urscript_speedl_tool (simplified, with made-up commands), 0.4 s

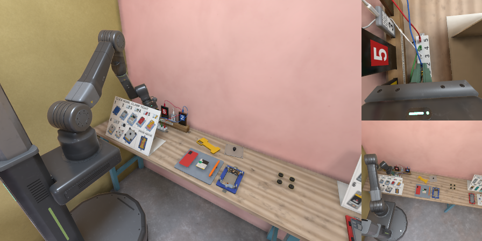R -171 658 1074, 35 91 -22, -53 0 -85, 5. Base. Camera 711, 1 52 85, 100 -2 0

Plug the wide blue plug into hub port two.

speedl(in_tool([-0.005, -0.001, 0.015, 0.00, 0.00, 0.00]), a=5)
rq_move(254)
set_base([0.000, 0.000, 0.000])
